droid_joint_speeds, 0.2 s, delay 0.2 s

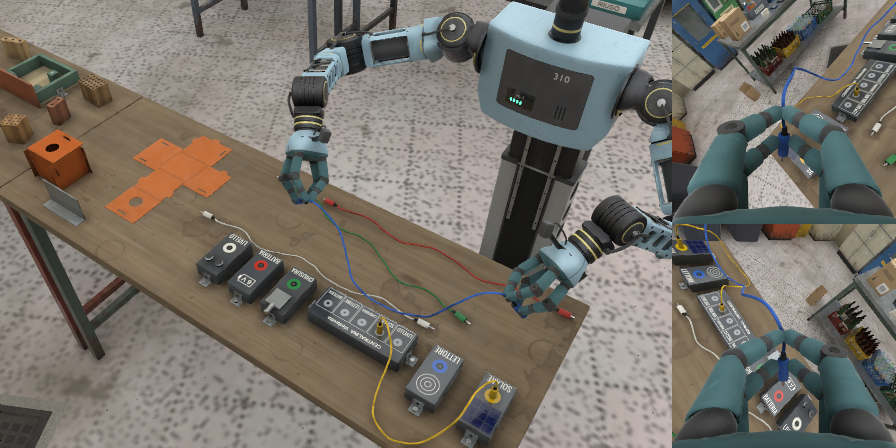R joints 48 65 -36 100 82 -55 50, 612 -292 302, 67 40 -62, 72 -56 42, 0, tips 19 -7 131, 19 6 132, -19 11 130, -19 -13 130. L joints 33 36 -18 111 48 -67 66, 611 177 302, 75 -42 -52, -64 -65 -40, 0, tips 19 4 131, 19 -7 131, -19 -12 130, -19 12 130. Torso joints 801. Base. Camera 1349 308 1194, -57 -40 -72, -57 82 0

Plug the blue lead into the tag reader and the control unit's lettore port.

[-0.09, -0.56, -0.03, -0.35, -0.43, 0.66, 0.28, 1.00, 0.000, 0.000, 0.000, 0.000, 0.000, 0.000, 0.000, 0.000, 0.000, 0.000, 0.000, 0.000, 0.07, -0.52, -0.02, -0.55, -0.37, 0.58, 0.25, 1.00, 0.000, 0.000, 0.000, 0.000, 0.000, 0.000, 0.000, 0.000, 0.000, 0.000, 0.000, 0.000, 0.000, 0.000, 0.000, 0.00]
